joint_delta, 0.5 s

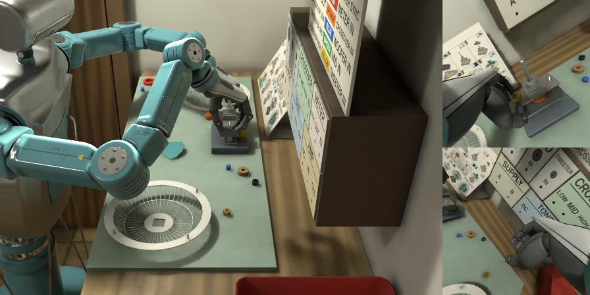R joints 102 24 -58 93 60 -97 45, 602 -92 1047, 0 0 -100, 97 23 0, 24, tips 15 28 124, 24 66 125, 6 66 126. L joints 87 59 -69 105 65 -64 53, 602 254 900, 0 -24 -97, -100 -2 0, 14, tips 18 -27 106, 17 -69 109, 6 -43 74. Torso joints 191. Base. Camera 572 -1145 1671, 1 84 -54, 100 -1 1

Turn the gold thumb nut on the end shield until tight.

R500498499494499502497501t500500500i500500500m500500500 L503457502440502500473488t500500500i501504499m500500500 B500500500
